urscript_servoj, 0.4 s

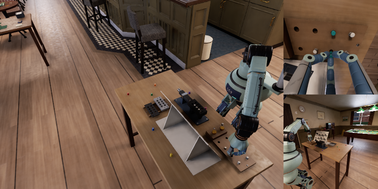R joints -41 50 71 -7 52 -22, 452 414 48, 1 0 -100, 39 92 0, 7, tips 0 -11 146, 11 6 146, -10 5 146. Torso joints 277. Base. Camera 1058 739 1003, -24 -70 -67, -92 39 -8
servoj([-0.7212, 0.8771, 1.2479, -0.1237, 0.9087, -0.3828])
rq_move(243)
set_thumb([0.000, -0.011, 0.146])
set_index([0.011, 0.006, 0.146])
set_middle([-0.010, 0.005, 0.146])
set_torso([0.277])
set_base([0.000, 0.000, 0.0000])

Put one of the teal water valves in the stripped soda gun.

servoj([-0.6471, 0.7204, 1.4274, -0.1139, 0.8845, -0.4830])
rq_move(255)
set_thumb([0.000, -0.003, 0.142])
set_index([0.000, 0.001, 0.140])
set_middle([0.000, -0.001, 0.140])
